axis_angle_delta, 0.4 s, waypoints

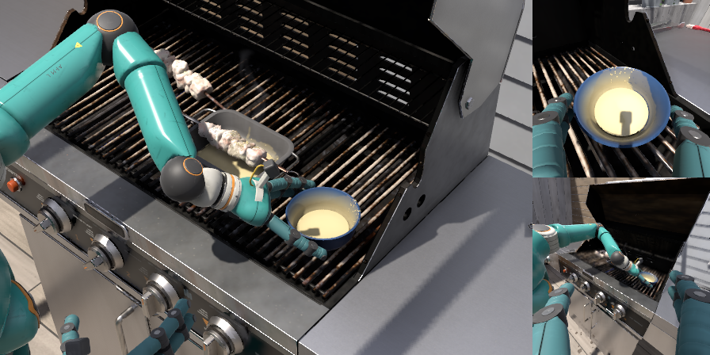R 345 -122 240, 21 97 -15, 96 -17 22, 126, tips 0 -75 146, 12 74 147, -12 74 147. L 601 228 34, 85 6 -53, 6 -100 -2, 126, tips 0 75 145, 12 -74 147, -12 -74 147. Camera 500 -792 1078, 2 73 -68, 100 -6 -4

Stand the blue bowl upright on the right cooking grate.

right position: 0.0 0.0 0.0
left position: -5.2 -0.5 6.0; rotation: -0.56 0.38 -0.73 0.1; gripper: 12.6; thumb: 0.0 0.1 0.0; index: 0.0 0.0 0.0; middle: 0.0 0.0 0.0
